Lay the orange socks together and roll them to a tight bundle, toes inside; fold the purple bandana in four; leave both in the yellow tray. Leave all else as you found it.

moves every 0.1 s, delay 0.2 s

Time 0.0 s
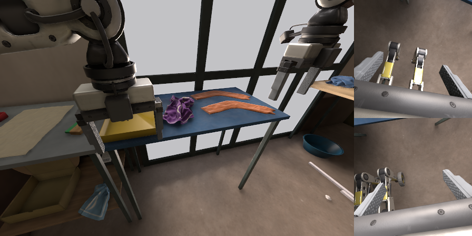C533 R579535334500600500594500534110e610495271 L475548300500600500594500534110e410503270 E480534

hold
R500498500 L500498500
R500493500e500493500 L500493500e500493500
R500486500e500486500 L500486500e500486500
R500480500e500481500 L500480500e500481500
R500476500e499478500 L500476500e501478500
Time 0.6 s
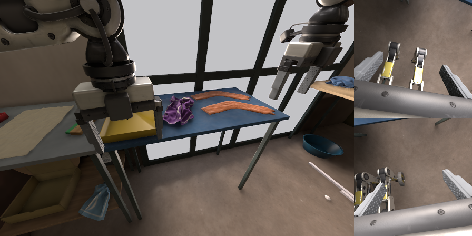C533 R579535334500600500594500534110e610495271 L475548300500600500594500534110e410504270 E480534

R500476500e499477500 L500476500e501477500
R500477500e499478500 L500477500e500478500
R500479500e500479500 L500479500e500479500
R500480500e500479500 L500480500e500479500
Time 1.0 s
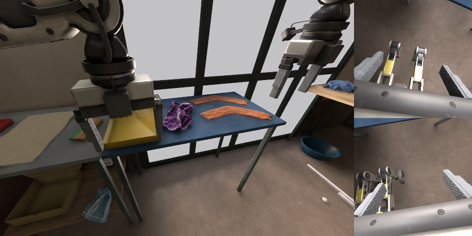C533 R579534334500600500594500534110e610494271 L475546300500600500594500534110e410503269 E480534

R500480500e500480500 L500480500e500480500
R500480500e500480500 L500480500e500481500
R500480500e500480500 L500480500e500480500
R500480500e500480500 L500480500e500479500
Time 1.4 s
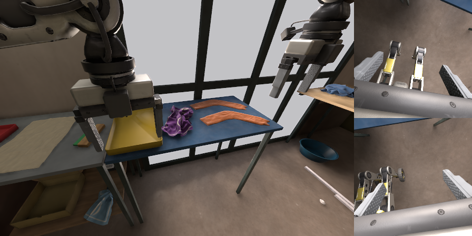C533 R579533334500600500594500534110e610494271 L475546300500600500594500534110e410503269 E480534

R500481500e501480500 L500481500e500480500
R500481500e501480500 L500481500e500480500
R500483500e501481500 L500483500e499481500
R500488500e502485500 L500488500e499484501
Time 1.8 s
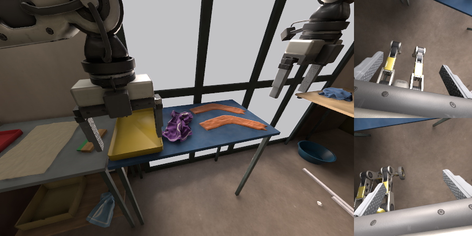C533 R579534334500600500594500534110e610494271 L475547300500600500594500534110e410503270 E480534

R500494500 L500494500
hold
R500500500 L500500500
hold
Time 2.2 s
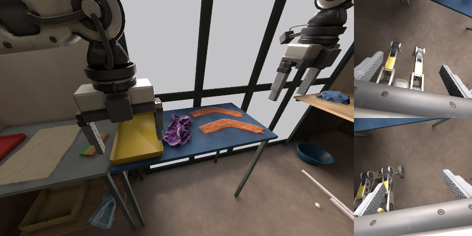C533 R579536334500600500594500534110e611495271 L475548300500600500594500534110e410503270 E480534

hold
B500500498
B500500491
B500500481
B500500470
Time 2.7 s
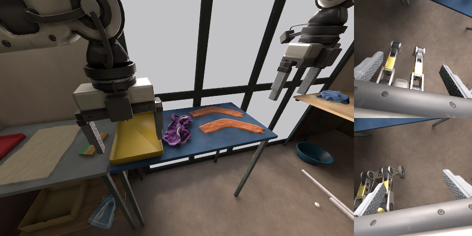C533 R579535334500600500594500534110e611495271 L475548300500600500594500534110e410503270 E480534

R501500500 L501500500 B500500460
B500500450
R501500499 B500500442
B500500435
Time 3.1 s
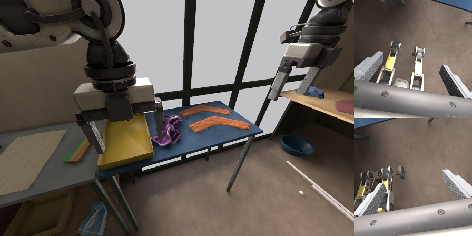C533 R579535334500600500594500534110e611495271 L475548300500600500594500534110e410503270 E480534

B500500429
B500500425
R501500500 L501500500 B500500423
B500500421
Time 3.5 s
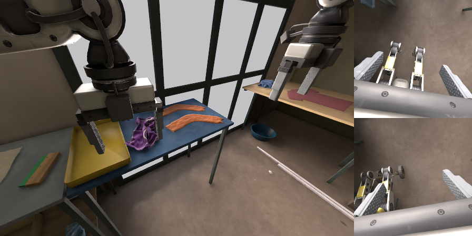C533 R579535334500600500594500534110e611495271 L475548300500600500594500534110e410503270 E480534

B500500421
B500500423
B500500426
B500500430
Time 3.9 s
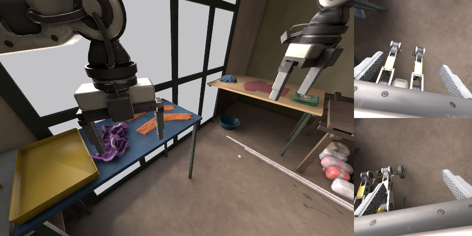C533 R579535334500600500594500534110e611495271 L475548300500600500594500534110e410503270 E480534

B500500437
B500500444
R499499500 L499500500 B500500453
B500500462
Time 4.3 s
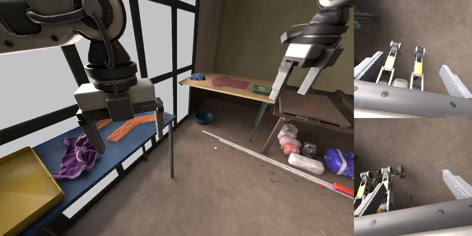C533 R579535334500600500594500534110e611495271 L475548300500600500594500534110e410503270 E480534

R499500500 B500500472
B500500482
R499500501 L499500500
B505500499
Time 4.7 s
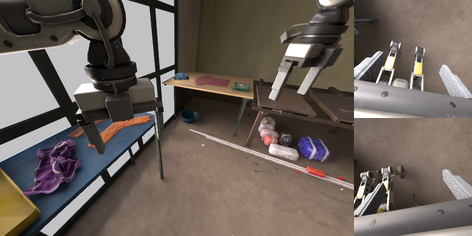C533 R579535334500600500594500534110e611495271 L475548300500600500594500534110e410503270 E480534

B514500501
B525500500
R499501502 B535500500
B544500500
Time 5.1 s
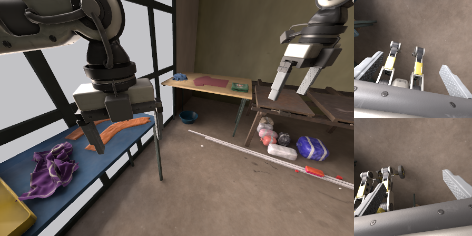C533 R579535334500600500594500534110e610495271 L475548300500600500594500534110e410503270 E480534

B551500500
B558500500
B562500500
B566500500
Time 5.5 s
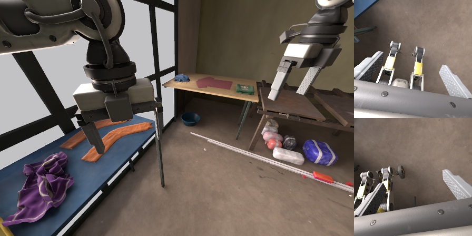C533 R579535334500600500594500534110e610495271 L475548300500600500594500534110e410503270 E480534

B567500500
B567500500
B566500500
B563500500
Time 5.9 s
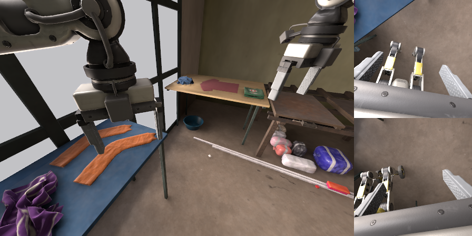C533 R579535334500600500594500534110e612495268 L475548300500600500594500534110e411503266 E480534

B559500500
B552500500
L500499499 B545500500
B537500500
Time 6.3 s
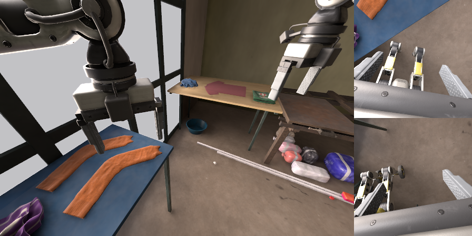C533 R579535334500600500594500534110e611495271 L475548300500600500594500534110e410503269 E480534

B527500500
B517500500
B507500501
B501500506
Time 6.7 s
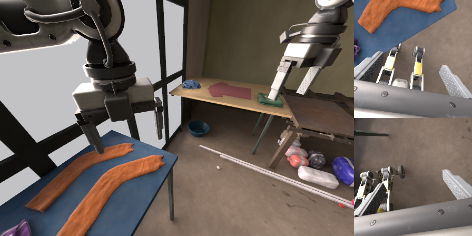C533 R579535334500600500594500534110e611495270 L475548300500600500594500534110e410503268 E480534

B499500515
B500500526
R499500501 B501500538
B501500548
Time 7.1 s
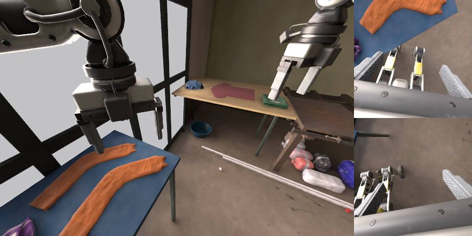C533 R579535334500600500594500534110e610495271 L475548300500600500594500534110e410503270 E480534

R499500500 L499500500 B500500557
R499500500 B500500565
B500500571
B500500574
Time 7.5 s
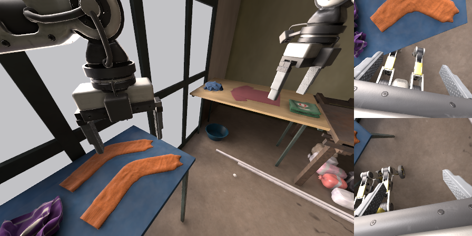C533 R579535335500600500594500534110e610495271 L474548300500600500594500534110e410503270 E480534

B500500577
R500500500 L500500499 B500500578
B500500577
B500500573
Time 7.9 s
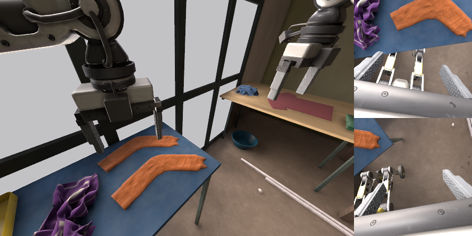C533 R579535335500600500594500534110e612495268 L474548300500600500594500534110e411503272 E480534

B500500569
B500500563
B500500555
B500500546
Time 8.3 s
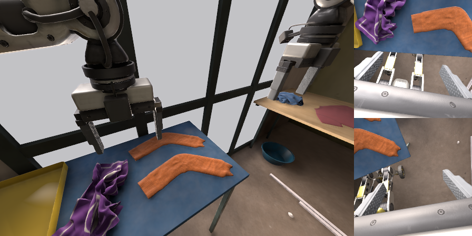C533 R579535335500600500594500534110e611494269 L474548300500600500594500534110e411503272 E480534

B500500536
R501500499 B500500524
L501500500 B500500512
R502500499
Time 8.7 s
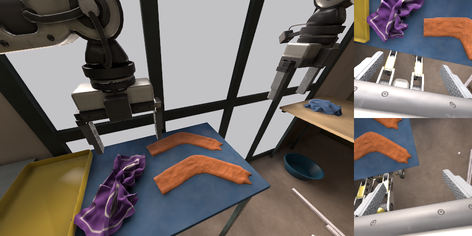C533 R579535335500600500594500534110e610495271 L474548300500600500594500534110e410503270 E480534

hold
R500500500
hold
hold
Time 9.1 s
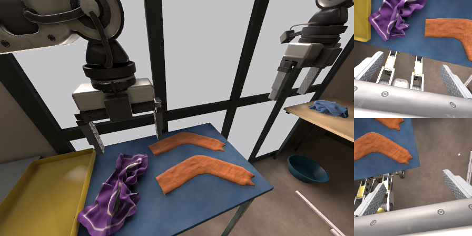C533 R579535334500600500594500534110e611495271 L475548300500600500594500534110e410503270 E480534

hold
E502501
E519505
E545512
E569519
E575520
E558516
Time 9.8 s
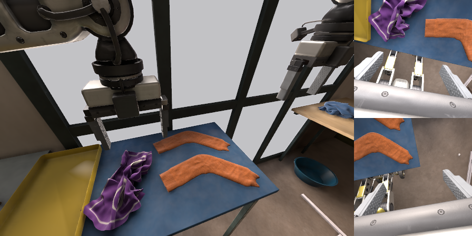C535 R590535326500600500597500524110e614494259 L482547302500600500597500524110e415503279 E486535

hold
hold
hold
hold
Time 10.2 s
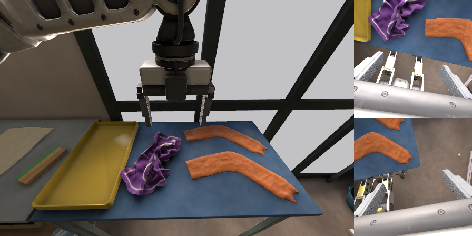C539 R610533302500600500600500501110e618493232 L500546305500600500600500501110e429501298 E500539

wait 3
R501501500
R503503500500502500500
R508506499501505501500
R512510499502508502500
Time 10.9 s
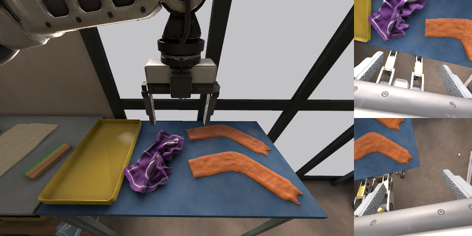C539 R611533302500600500600500500110e619493231 L501546305500600500600500500110e429501299 E500539

R516515499502511503500
R519520499501513503500
R520525499501514503500
R520530501501516504500e511526495
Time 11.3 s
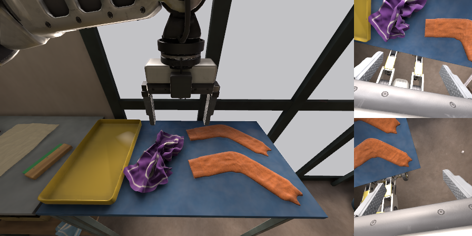C539 R616539301497600503599504486110e622499229 L501546305500600500600500500110e429501299 E500539

R518536502501517505500e511530497
R515542504500517505500e510532500
R510545507499516504500e509534504
R505547511499516504500e508535509
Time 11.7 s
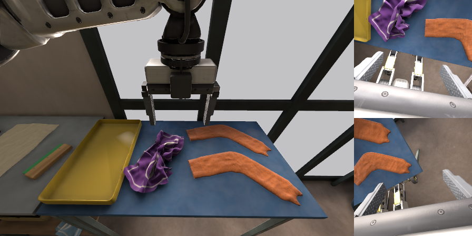C539 R625553302491599505592511463110e626512228 L500546305500600500600500500110e429501299 E500539

R499549515498514504500e506535513
R492549519498512503500e505532518
R486547522497511501500
R481543525498509499500
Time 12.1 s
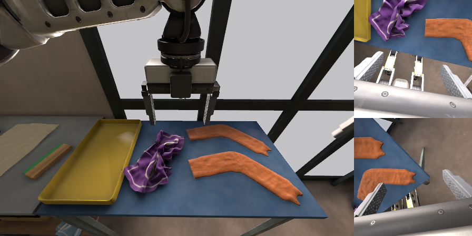C539 R626571306486599506582515445110e629523231 L501546305500600500600500500110e429501299 E500539

R478540526498507498500e497526528
R475534527499505497500e495517531
R474527529500503495500e493511532
R475523528500502494500e492508530
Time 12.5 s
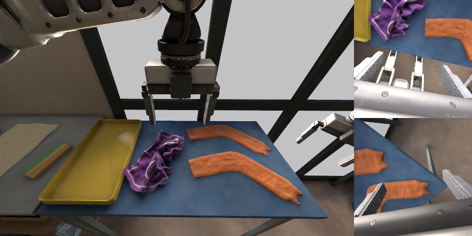C539 R617593318487599504573512433110e628538246 L501546305500600500600500500110e429502299 E500539

R476518527501502493500e491504529
R478513525502501492500e490503528
R481509523503500493500e490501525
R485506520503500493500e491498521
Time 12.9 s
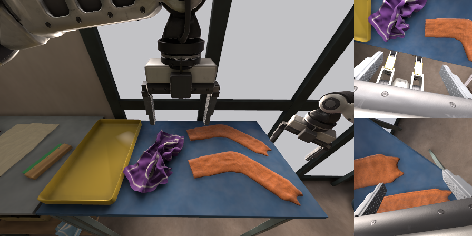C539 R607601329496600504571506430110e625540256 L500546305500600500600500500110e429501299 E500539

R488503517503500494500e492496518
R490501514503499495500e494496513
R493500510502499496500e495497510
R496500506501500497500e496498508
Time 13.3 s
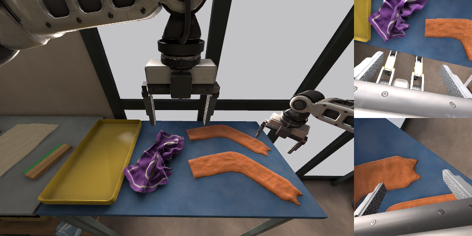C539 R600604339507599509572501430110e620539267 L501546305500600500600500500110e429501299 E500539

R498500503501500499500
hold
hold
hold
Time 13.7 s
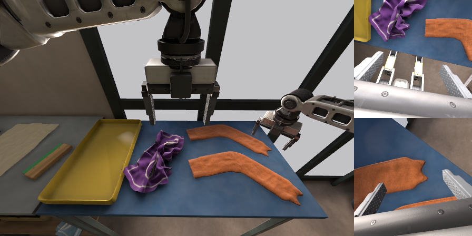C539 R598604341510599511572500431110e619539269 L501546305500600500600500500110e429501299 E500539

L501504504501500500500
L503509509502499500489
L506517517504498501500
L508524525506497501488
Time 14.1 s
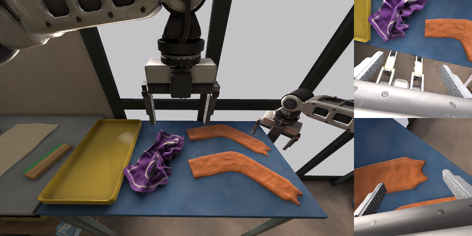C539 R598604341510599511572500431110e619539269 L501547306500600501600500500110e430502299 E500539

L511531532508496501500
L512536537509496501488
L513538539510496501500
L513539540510496500489
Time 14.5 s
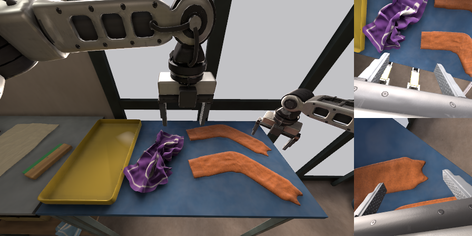C539 R598604341510599511572500431110e619539269 L505558317498599510600501505076e436507302 E500539

L513538540510496500500
L513538539510496501488
L513538539511495501500
L513538540511495501488
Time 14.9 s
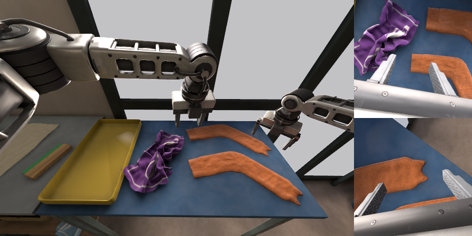C539 R598604341510599511572500431110e619539269 L510575335496597524599502512053e444516305 E500539

L513538540510496501500
L513537538510496501490
L511532534509496500500
L509527529508497500500
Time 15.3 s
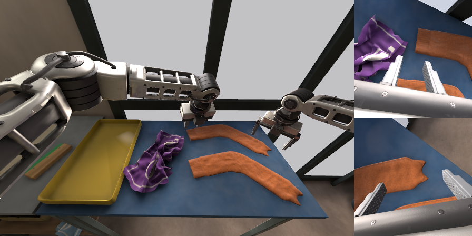C539 R598604341510599511572500431110e619539269 L516592352491592537598502519031e457526305 E500539

L507519520506498500500
L505511512504499500500
L502504506
L500501502
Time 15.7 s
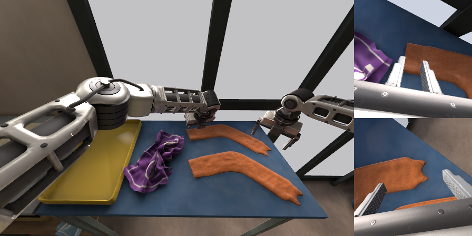C539 R598604341510599511572500431110e619539269 L519602362489588545597500522030e464533303 E500539

hold
hold
R500503500500500500494 L500502500
R500506500500500500467 L500505500
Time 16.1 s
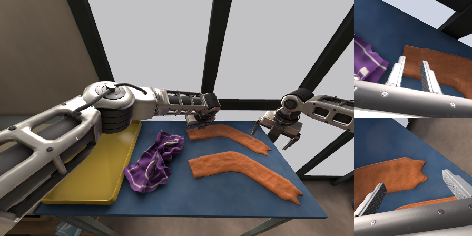C539 R598604341510599511572500431110e619539269 L520603363489588547597500523030e465534303 E500539

R500510500 L500511500
R500514500500500500474 L500514500
R500516500 L500516500
R500517500500500500479 L501516500
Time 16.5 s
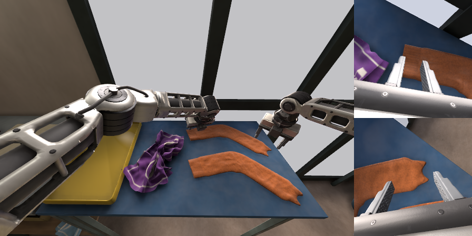C539 R598608341510599511572500431051e619540269 L519607363489588547597500523030e466537303 E500539

R500517500 L501517500
R500516499 L500516500
R500514500 L499515500
R500513500 L500512500
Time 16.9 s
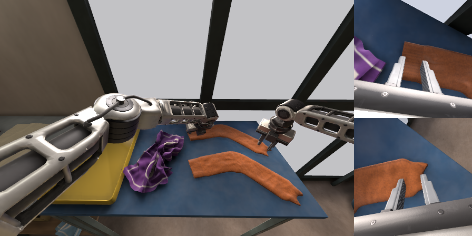C539 R598614341510599511572500431030e618542270 L520613363489588547597500523030e468540302 E500539

R500509500 L500509500
R500506500 L500505500
L500505500
R500505499
